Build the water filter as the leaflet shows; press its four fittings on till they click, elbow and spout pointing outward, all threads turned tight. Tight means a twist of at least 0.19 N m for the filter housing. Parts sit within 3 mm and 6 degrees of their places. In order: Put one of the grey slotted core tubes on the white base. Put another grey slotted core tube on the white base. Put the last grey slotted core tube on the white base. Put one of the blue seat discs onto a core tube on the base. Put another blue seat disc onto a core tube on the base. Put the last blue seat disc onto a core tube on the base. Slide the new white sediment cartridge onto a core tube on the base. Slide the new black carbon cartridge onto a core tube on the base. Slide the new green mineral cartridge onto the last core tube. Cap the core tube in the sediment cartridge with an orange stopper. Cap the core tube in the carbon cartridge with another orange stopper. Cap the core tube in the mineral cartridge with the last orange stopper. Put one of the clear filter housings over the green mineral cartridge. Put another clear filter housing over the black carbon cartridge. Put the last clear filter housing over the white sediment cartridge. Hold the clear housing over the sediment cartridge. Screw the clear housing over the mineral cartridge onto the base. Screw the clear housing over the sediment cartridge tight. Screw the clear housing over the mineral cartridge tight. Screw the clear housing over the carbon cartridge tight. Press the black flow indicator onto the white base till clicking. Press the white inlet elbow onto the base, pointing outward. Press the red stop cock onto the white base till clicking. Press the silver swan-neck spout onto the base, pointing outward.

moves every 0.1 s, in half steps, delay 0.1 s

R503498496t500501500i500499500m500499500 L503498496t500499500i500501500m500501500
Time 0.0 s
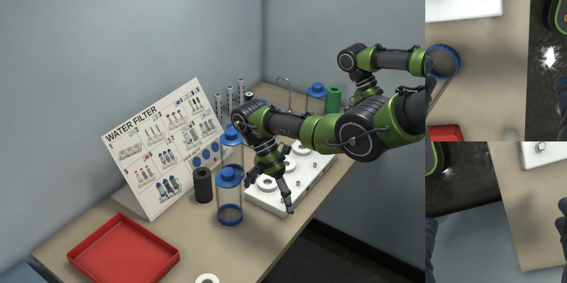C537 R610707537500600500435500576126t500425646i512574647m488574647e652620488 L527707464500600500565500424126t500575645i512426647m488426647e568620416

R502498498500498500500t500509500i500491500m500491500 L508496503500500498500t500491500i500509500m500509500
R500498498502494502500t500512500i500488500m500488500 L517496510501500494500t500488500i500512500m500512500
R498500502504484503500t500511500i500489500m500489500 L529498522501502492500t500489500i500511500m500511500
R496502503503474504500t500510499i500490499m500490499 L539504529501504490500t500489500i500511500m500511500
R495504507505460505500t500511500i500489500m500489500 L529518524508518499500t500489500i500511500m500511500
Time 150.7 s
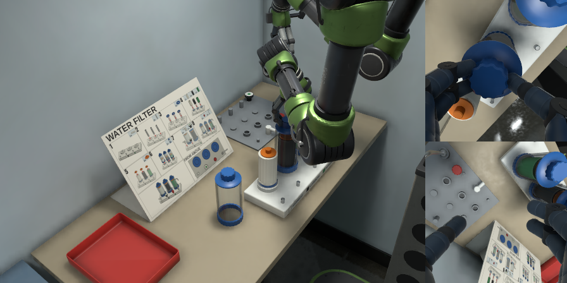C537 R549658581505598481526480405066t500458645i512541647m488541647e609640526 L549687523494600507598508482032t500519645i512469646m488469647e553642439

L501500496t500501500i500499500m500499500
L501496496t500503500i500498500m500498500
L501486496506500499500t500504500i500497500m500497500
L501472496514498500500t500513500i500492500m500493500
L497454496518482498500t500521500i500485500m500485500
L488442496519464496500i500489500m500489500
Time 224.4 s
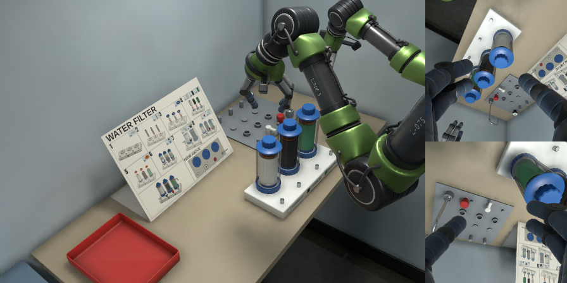C537 R578669566479598500477495403065t500458645i512541646m488541647e639635484 L525642479510598519403506524049t500534646i512467646m488468647e569638404

B553488509
B555488509
B556488509
B555488509
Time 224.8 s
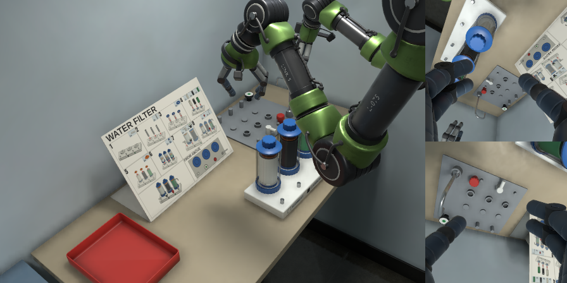C537 R562669584479598499480495402065t500458645i512541646m488541647e625635503 L511641495510598519403506522049t500534646i512467646m488468647e558638421

B553488509
B549489509
B545490508
B539491507
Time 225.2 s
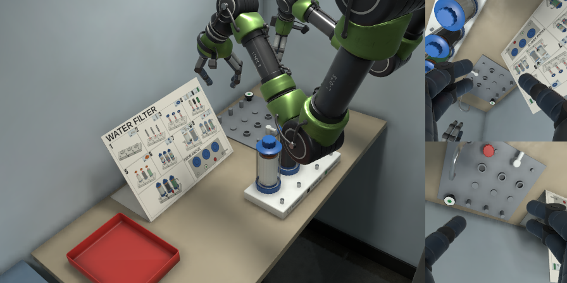C537 R545669602479598499482495402065t500458645i512541646m488541647e610635522 L497642512510598519402506519049t500534646i512467646m488468647e545638438

B533492505
B526494504
B518496503
B510498502
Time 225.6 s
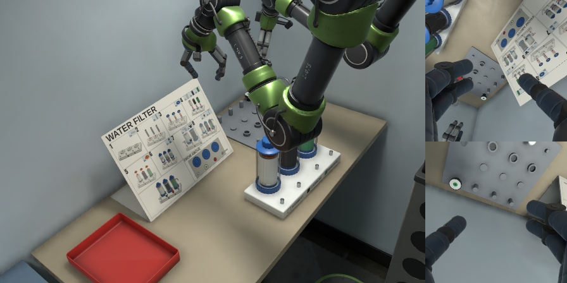C537 R534669613479598498484495401065t500458645i512541646m488541647e601635534 L487642522509598519402506518049t500534646i512467646m488468647e537638449

hold
hold
hold
hold
